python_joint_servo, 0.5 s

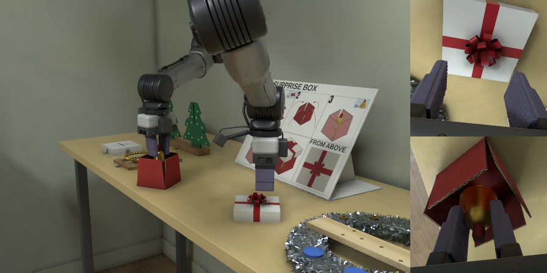R joints -8 21 -63 100 2 -78 -69, 138 -66 95, -1 -1 -100, -73 -68 1, 27. L joints -16 35 -96 97 -22 -65 100, -133 156 80, 0 0 -100, -8 -100 0, 64. Torso joints 730. Base. Camera -49 1082 368, 5 -98 -20, -100 -5 -1
right.servo_j([-0.147, 0.368, -1.091, 1.739, 0.036, -1.357, -1.205])
right.gripper.move(0.027)
left.servo_j([-0.277, 0.619, -1.675, 1.692, -0.377, -1.128, 1.750])
left.gripper.move(0.064)
torso.move(0.730)
base.move(0.000, 0.000, 0.000)

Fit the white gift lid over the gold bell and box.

right.servo_j([-0.123, 0.319, -1.100, 1.528, 0.034, -1.197, -1.210])
right.gripper.move(0.023)
left.servo_j([-0.237, 0.562, -1.662, 1.554, -0.332, -1.046, 1.746])
left.gripper.move(0.046)
